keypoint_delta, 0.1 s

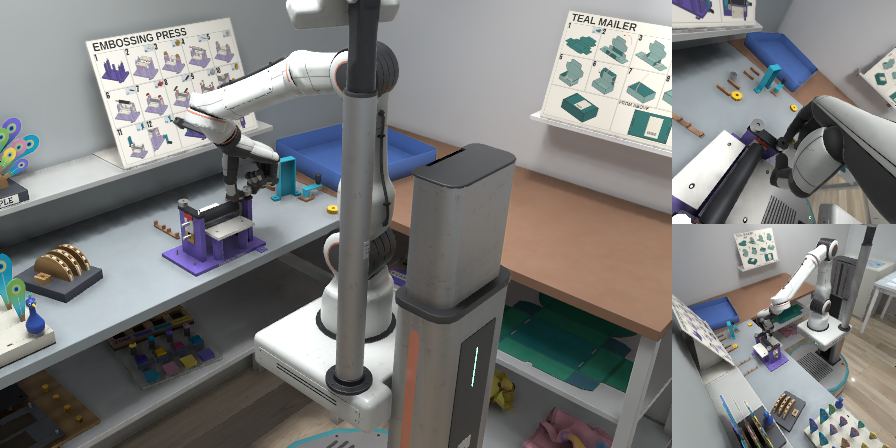R -197 754 1596, 0 100 0, 61 0 79, 11, tips 25 44 154, 25 92 157, 9 62 105, -14 57 94, -30 55 84. Base. Camera 889, 1 46 89, 100 -2 0

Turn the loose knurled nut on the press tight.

R514500507503500503498500496t500500500i500496499m500500500r500500500l500500499 B500500500
